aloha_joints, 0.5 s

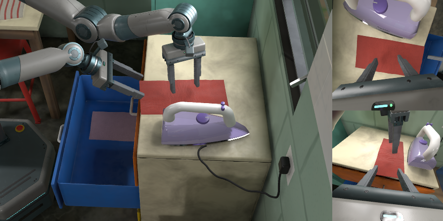R joints 85 -17 -101 64 -131 38 54, 678 407 1064, 49 62 -61, 78 -62 0, 73. L joints 69 19 15 48 -1 -110 -48, 782 517 1067, 15 -5 -99, -40 -92 -1, 74. Torso joints 807. Camera 1484 -237 2200, -46 44 -78, 68 73 1
[1.196, 0.336, 0.267, 0.831, -0.021, -1.924, -0.832, 0.58, 1.492, -0.303, -1.757, 1.123, -2.279, 0.671, 0.936, 0.57, 0.807]

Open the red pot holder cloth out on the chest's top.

[1.198, 0.337, 0.268, 0.830, -0.022, -1.927, -0.829, 0.58, 1.457, -0.338, -1.754, 1.064, -2.338, 0.626, 0.944, 0.57, 0.807]
